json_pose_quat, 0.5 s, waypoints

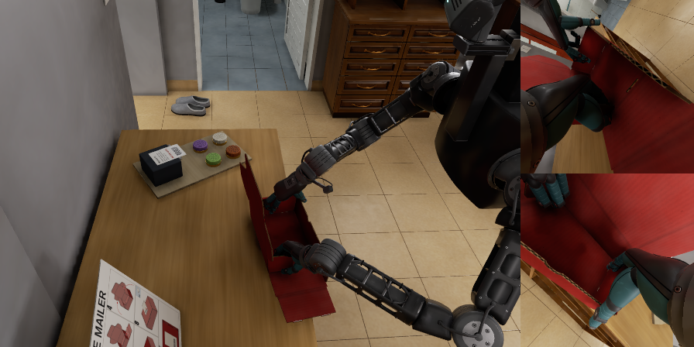R 513 -104 53, -11 -29 -95, 97 18 -16, 96, tips 16 -13 123, 23 104 125, 7 108 124, -10 40 66. L 547 122 13, 42 4 -91, -15 99 -2, 2, tips 12 -41 121, 20 -55 121, 4 -61 125, -13 -59 121. Base. Camera 719 830 1017, -9 -75 -66, -100 8 5
{"right": {"position": [0.513, -0.104, 0.053], "rotation": [0.050, 0.624, 0.766, -0.146], "gripper": 0.096, "thumb": [0.016, -0.013, 0.123], "index": [0.023, 0.104, 0.125], "middle": [0.007, 0.108, 0.124], "ring": [-0.010, 0.040, 0.066]}, "left": {"position": [0.547, 0.122, 0.013], "rotation": [0.217, -0.076, 0.973, 0.005], "gripper": 0.002, "thumb": [0.012, -0.041, 0.121], "index": [0.020, -0.055, 0.121], "middle": [0.004, -0.061, 0.125], "ring": [-0.013, -0.059, 0.121]}, "base": [0.000, 0.000, 0.000]}

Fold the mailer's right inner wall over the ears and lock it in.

{"right": {"position": [0.500, -0.104, 0.027], "rotation": [0.018, 0.615, 0.770, -0.171], "thumb": [0.014, -0.012, 0.123], "index": [0.023, 0.106, 0.124], "middle": [0.003, 0.105, 0.125], "ring": [-0.012, 0.043, 0.071]}, "left": {"position": [0.547, 0.124, 0.007], "rotation": [0.208, -0.075, 0.975, 0.014], "gripper": 0.003, "thumb": [0.013, -0.041, 0.120]}}
